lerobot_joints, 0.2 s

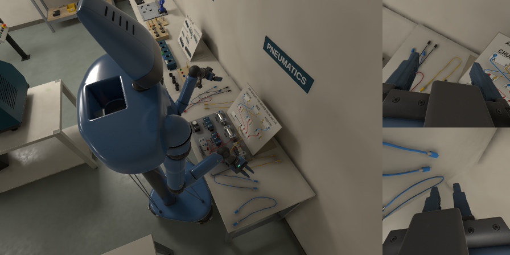R joints -12 -17 118 -42 -74 -80, 441 -283 920, 54 -54 -65, 84 24 49, 26. L joints 20 5 140 0 -95 0, 504 371 1137, 72 26 -64, 34 -94 0, 94. Torso joints 736. Base. Camera 58 -660 2134, 12 56 -82, 94 -34 -10
{"right_j1.pos": -12.2, "right_j2.pos": -17.2, "right_j3.pos": 118.1, "right_j4.pos": -41.6, "right_j5.pos": -73.8, "right_j6.pos": -80.2, "right_grip.pos": 28, "left_j1.pos": 20.1, "left_j2.pos": 4.9, "left_j3.pos": 140.2, "left_j4.pos": 0.0, "left_j5.pos": -95.0, "left_j6.pos": 0.0, "left_grip.pos": 100, "t1.pos": 735.6, "forward.pos": 0.0, "left.pos": 0.0, "turn_left.pos": 0.0}

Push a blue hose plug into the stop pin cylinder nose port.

{"right_j1.pos": -12.0, "right_j2.pos": -17.6, "right_j3.pos": 115.0, "right_j4.pos": -43.4, "right_j5.pos": -68.9, "right_j6.pos": -90.8, "right_grip.pos": 28, "left_j1.pos": 20.1, "left_j2.pos": 4.9, "left_j3.pos": 140.2, "left_j4.pos": 0.0, "left_j5.pos": -94.9, "left_j6.pos": 0.0, "left_grip.pos": 100, "t1.pos": 735.6, "forward.pos": 0.1, "left.pos": 0.0, "turn_left.pos": 0.0}
